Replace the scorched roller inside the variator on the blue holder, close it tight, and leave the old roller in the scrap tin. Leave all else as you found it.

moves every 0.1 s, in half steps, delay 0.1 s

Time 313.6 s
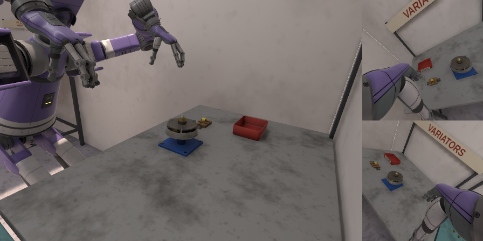C522 R439524365500600500596500472096t515488623i521606624m504606625r487607622e366512326 L486523453500600500404500528096t515512623i521394624m504394625r487393622e456503530

hold
Lm500502500
Li498500500m500519499r500511501
Li496500500m500544485r500542494
Li495500500m501555462r502563467
Lm502541456r503551448
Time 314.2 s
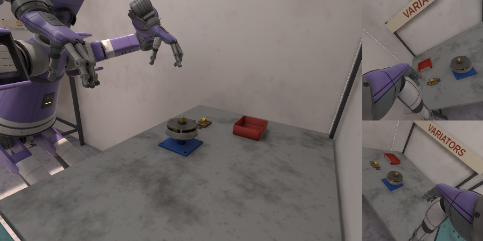C522 R439524365500600500596500472096t515488623i521606624m504606625r487607622e366512326 L486523453500600500404500528086t515512623i518395624m504427618r487422620e456503530

Li498500500m502518469r503524456
Lm501504487r501504478
Lm501501493r500501493
Lr500499495
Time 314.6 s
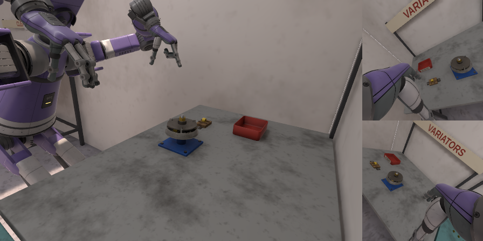C522 R439524365500600500596500472096t515488623i521606624m504606625r487607622e366512326 L486523453500600500404500528072t515512623i516395624m506456579r490460570e456503530

hold
Ri501500500r500489501 Lm500500499
Ri502500500m501500500r500458494
Ri502500500m502500500r502437467
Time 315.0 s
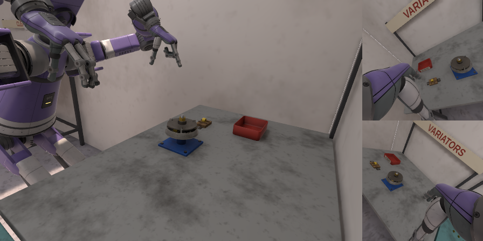C522 R439524365500600500596500472096t515488623i522605624m504606625r487590622e366512326 L486523453500600500404500528072t515512623i515394624m507456575r490459566e456503530

Rm502500500r503449447
Rr502477457
Rr501496479
Rr500499493
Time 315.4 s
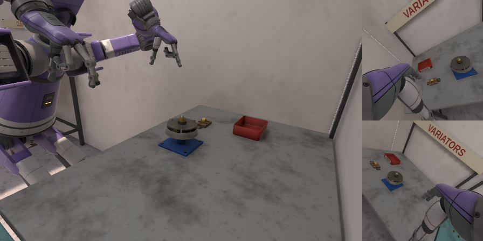C522 R439524365500600500596500472096t515488623i523606624m506606625r490540571e366512326 L486523453500600500404500528072t515512623i515394624m507456575r490459566e456503530

Rr500500495
B503502495
B511507481
B521514463
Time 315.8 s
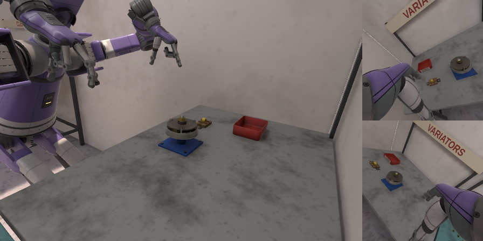C522 R438524364500600500595500470096t515488623i523606624m506606625r490540567e366512327 L487523450500600500405500530072t515512623i515394624m507456575r490459566e459503528

B531520447
B538523436
B541524431
B538523434
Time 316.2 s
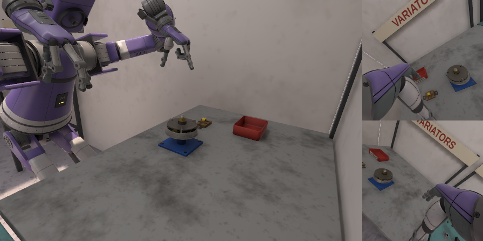C522 R438524355500600500589500455096t515488623i523606624m506606625r490540566e360512330 L502523432500600500411500545072t515512623i515394624m507456575r490459566e486503513

B533521443
B523515460
B512508478
hold
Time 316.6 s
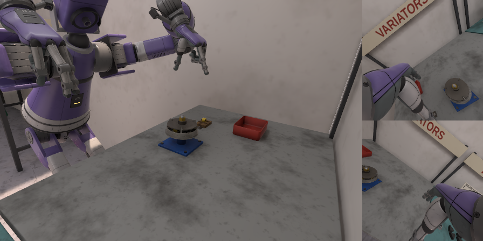C522 R437525348500600500583500444096t515488623i523606624m506606625r490540566e356512334 L510523417500600500417500556072t515512623i515394624m507456575r490459566e504503500

hold
hold
hold
hold
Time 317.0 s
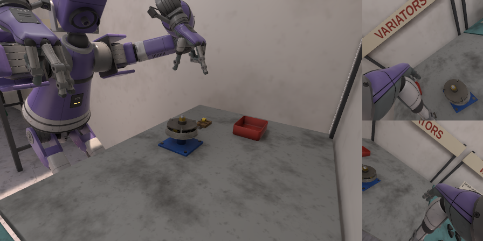C522 R436524348500600500583500444096t515488623i523606624m506606625r490540566e356512334 L509523417500600500417500556072t515512623i515394624m507456575r490459566e504503500

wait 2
R502500500
R515502501502496500500
R546504503504488499500
R586510508504478499500e562488491
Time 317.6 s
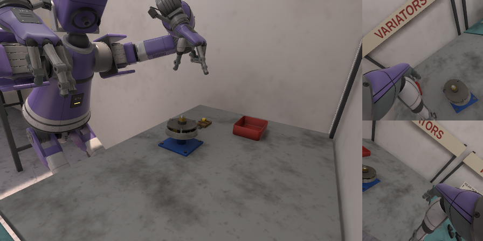C522 R438524348500600500583500445096t515488623i523606624m506606625r490540566e357512334 L509523417500600500417500556072t515512623i515394624m507456575r490459566e504503500

R623520513504472499500e584480492
R643528518504468499500e604478497
R643534520500470500500e608482502
R628538520496472499500e597482509
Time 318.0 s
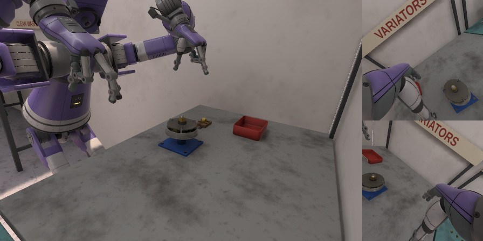C522 R463529351499600504593502463096t515488623i523606624m506606625r490540566e379508332 L509523417500600500417500556072t515512623i515394624m507456575r490459566e504503500

R603534518493478498500e575490510
R564524511495486497500e543494508
R528510505
hold
